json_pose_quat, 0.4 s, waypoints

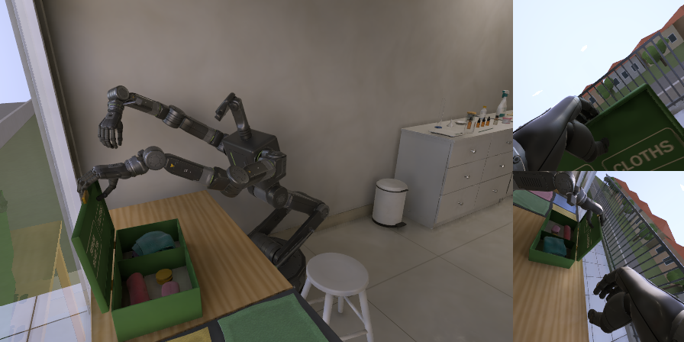R 695 -133 1074, 0 0 -100, 68 74 0, 28, tips 15 26 124, 21 68 126, 4 68 125, -13 69 122, -28 71 109. L 867 231 1016, 57 -12 -81, -79 17 -59, 32, tips 16 -26 123, 21 -72 125, 4 -74 125, -13 -75 122, -28 -81 109. Base. Camera 978 1249 1419, -56 -75 -35, -80 60 -1
{"right": {"position": [0.695, -0.133, 1.074], "rotation": [0.002, -0.363, -0.932, 0.000], "gripper": 0.028, "thumb": [0.015, 0.026, 0.124], "index": [0.021, 0.068, 0.126], "middle": [0.004, 0.068, 0.125], "ring": [-0.013, 0.069, 0.122], "little": [-0.028, 0.071, 0.109]}, "left": {"position": [0.867, 0.231, 1.016], "rotation": [0.194, -0.600, 0.738, -0.239], "gripper": 0.032, "thumb": [0.016, -0.026, 0.123], "index": [0.021, -0.072, 0.125], "middle": [0.004, -0.074, 0.125], "ring": [-0.013, -0.075, 0.122], "little": [-0.028, -0.081, 0.109]}, "base": [0.000, 0.000, 0.000]}

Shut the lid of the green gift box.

{"right": {"position": [0.694, -0.133, 1.074], "thumb": [0.015, 0.025, 0.124]}, "left": {"position": [0.849, 0.236, 1.026], "rotation": [0.164, -0.609, 0.749, -0.202], "gripper": 0.027, "thumb": [0.016, -0.032, 0.122], "index": [0.021, -0.068, 0.125], "middle": [0.004, -0.072, 0.125], "ring": [-0.013, -0.070, 0.122], "little": [-0.028, -0.073, 0.109]}}
